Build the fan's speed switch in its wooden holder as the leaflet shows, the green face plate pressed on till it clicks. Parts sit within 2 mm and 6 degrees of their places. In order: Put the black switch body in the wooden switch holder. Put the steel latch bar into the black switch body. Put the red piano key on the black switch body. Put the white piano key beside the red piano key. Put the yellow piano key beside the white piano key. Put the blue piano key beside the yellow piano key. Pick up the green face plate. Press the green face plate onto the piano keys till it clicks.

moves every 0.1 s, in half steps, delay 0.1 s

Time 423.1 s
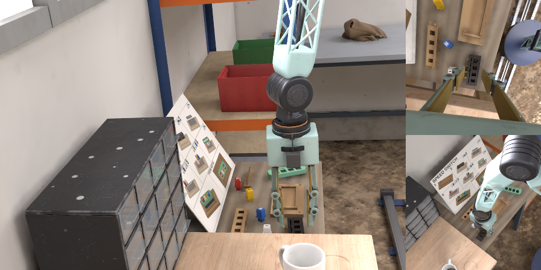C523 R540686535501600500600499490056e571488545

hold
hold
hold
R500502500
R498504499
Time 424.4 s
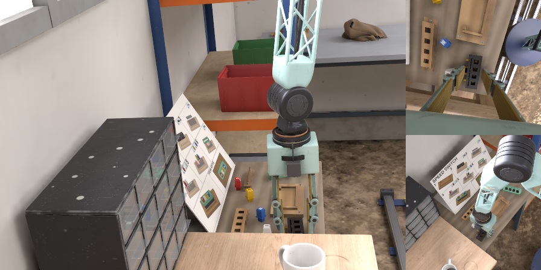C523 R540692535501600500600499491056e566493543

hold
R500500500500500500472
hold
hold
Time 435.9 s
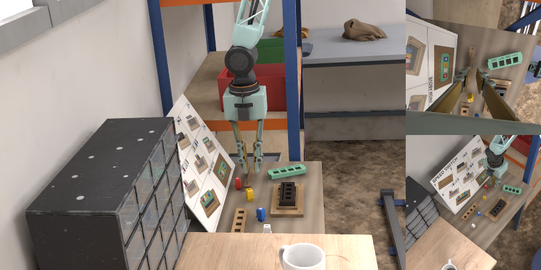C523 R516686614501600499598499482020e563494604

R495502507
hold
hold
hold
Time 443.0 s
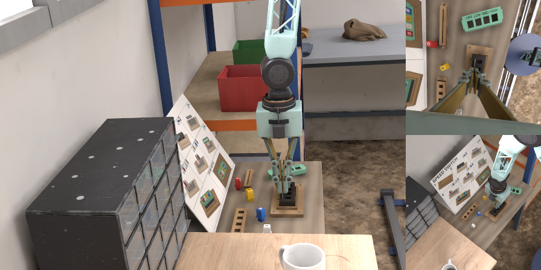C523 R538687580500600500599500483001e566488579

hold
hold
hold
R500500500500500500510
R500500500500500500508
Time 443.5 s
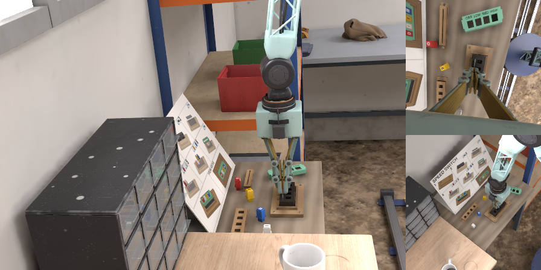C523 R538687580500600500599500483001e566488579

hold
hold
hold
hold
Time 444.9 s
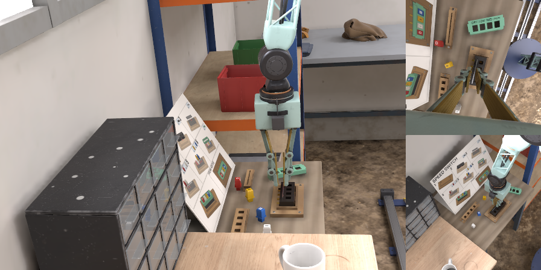C523 R535680582500600500600500500024e571483582

R452498537500424500500
R449500538500420500500
R449502538502420501500
R449502538502420501500
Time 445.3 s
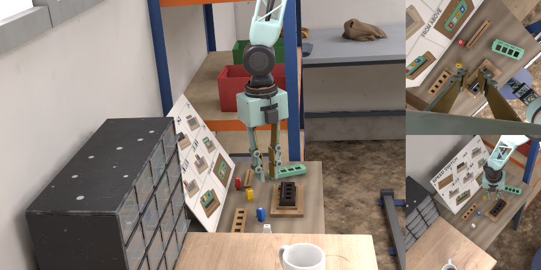C523 R525679589501600499586500552030e568486587

R449504538502420501500
R449508538501422503500
R451514539501422503500
R456516535501430503500
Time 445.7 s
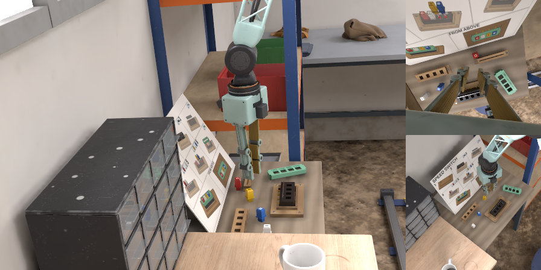C523 R514681597501600499544500590030e564491592

R463514528501442503500
R475512519502462504500
R486508510503480502500
R496502502503492502500
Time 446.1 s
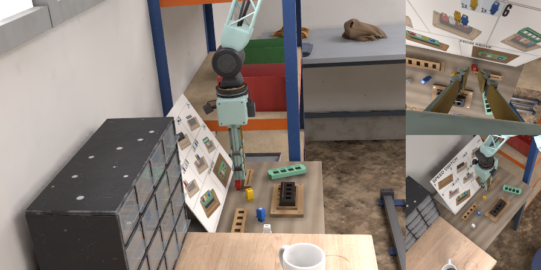C523 R507684602501600499508501600030e561495595

hold
hold
hold
hold
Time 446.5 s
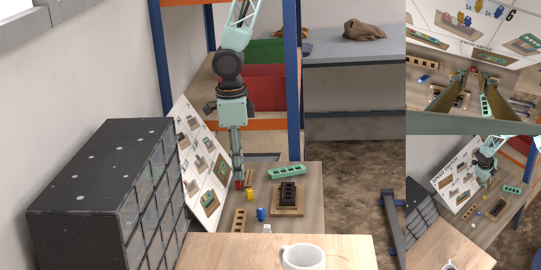C523 R507684603500600500506500600030e561494595

R499500502500502500500
R499502502500504500500
R500508500
R498512499500502500500
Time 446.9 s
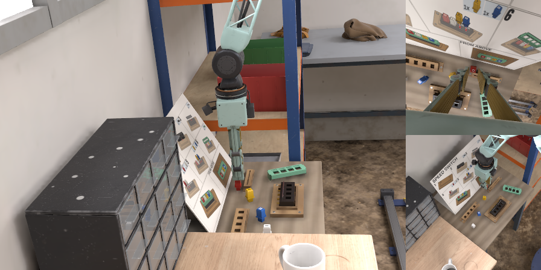C523 R507684603500600500508500600030e561495595

R500516500
R500518500
R500518500
R500516500
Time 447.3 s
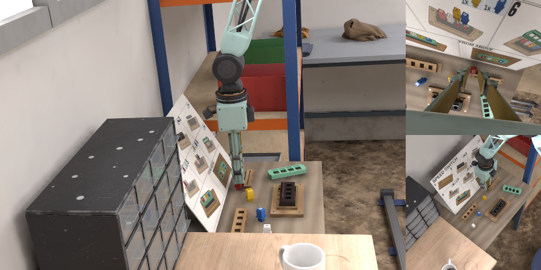C523 R507688603500600500509500600030e558497595

hold
R500504500
hold
R500502500500500500478
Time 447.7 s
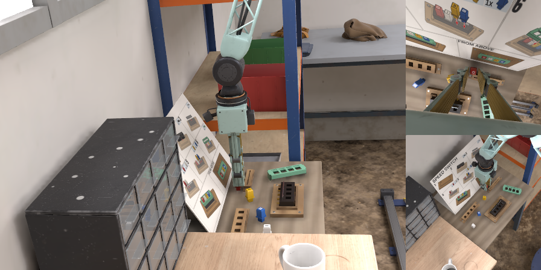C523 R507689603500600500509500600030e558498595

hold
hold
hold
hold
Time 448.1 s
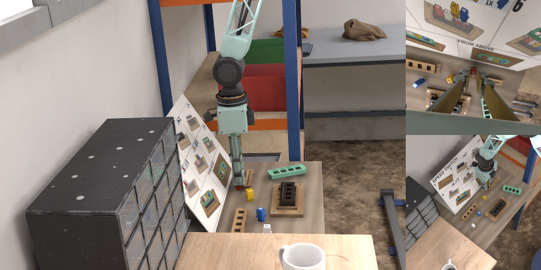C523 R507689603500600500509500600017e558498595

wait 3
R500496500
R500490500
R501478498
R502464497500498500500
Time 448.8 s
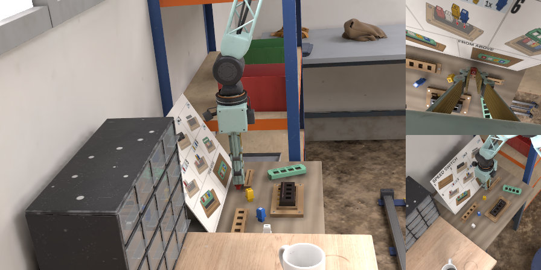C523 R507687603500600500509500600017e559497595

R510450490500488500500
R521446480498474499500
R536450466498454499500
R548462455499438497500
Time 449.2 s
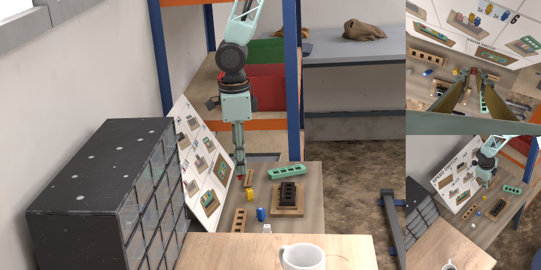C523 R511677599499600500490500600017e567488592

R554478447499430497500
R556490444499426497500
R559498443499424497500
R559498443499424497500
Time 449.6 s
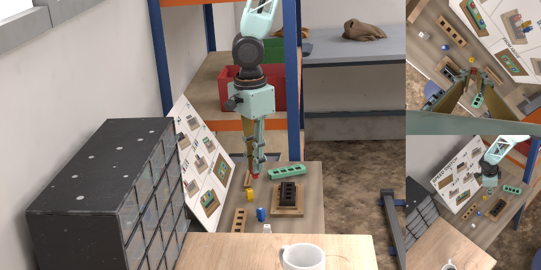C523 R523674587499600501441499581017e573482584

R559500443498424496500
R559502443498426496500
R555506448497430498500
R549510454497440498500
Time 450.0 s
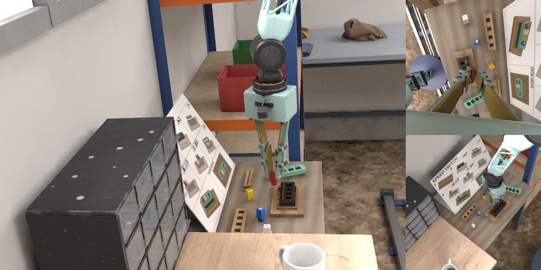C523 R535674576499600501408499539017e576479576

R534518468497456498500
R521522480498474499500
R508522491498488499500
R502518497
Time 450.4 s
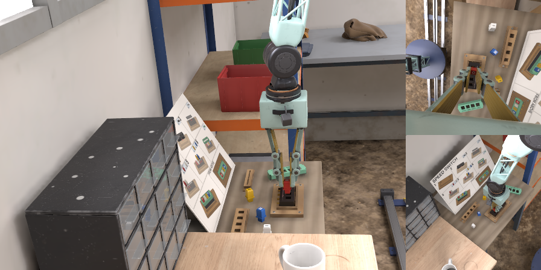C523 R540678571500600500401500517017e575480573

R500512500
hold
hold
hold
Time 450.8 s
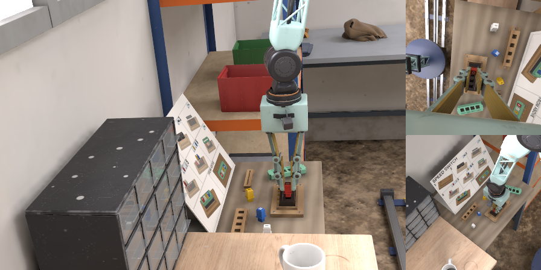C523 R540679571500600500401500517017e573481573

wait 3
R499502502
R499504502
R499508502
R500510500
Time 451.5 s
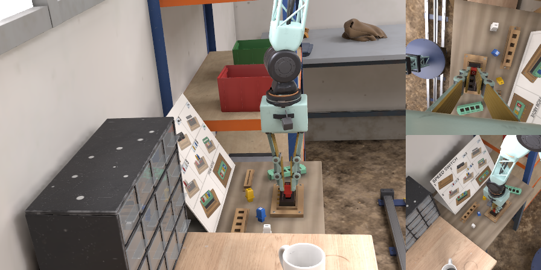C523 R540680571500600500401500517017e572482573

R500514500
R500516500
R500516500
R500514500
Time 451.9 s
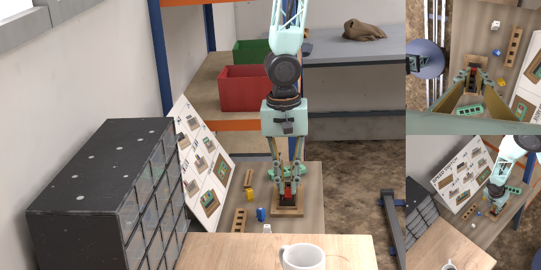C523 R540683571500600500401500517017e570485573

R500508500
R500504500
hold
hold
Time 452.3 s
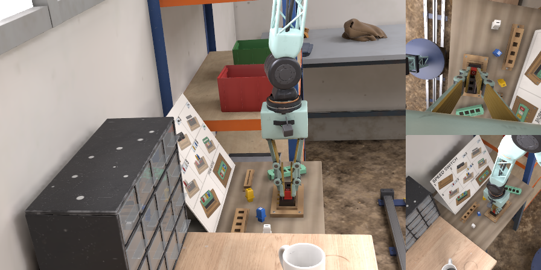C523 R540684571500600500401500517017e569485573

R500502500500500500511
hold
hold
hold
hold
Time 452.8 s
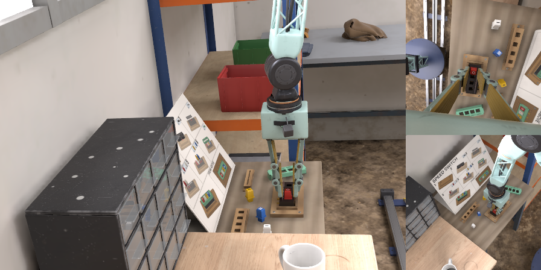C523 R540685571500600500401500517028e569485573

hold
R500498500
R500494500
R500484500
R500474500
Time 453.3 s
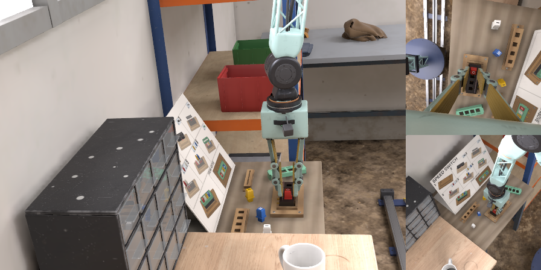C523 R540683571500600500401500517028e570484573

R498466496
R492464487500500500503
R478470461501498498500
R465482434
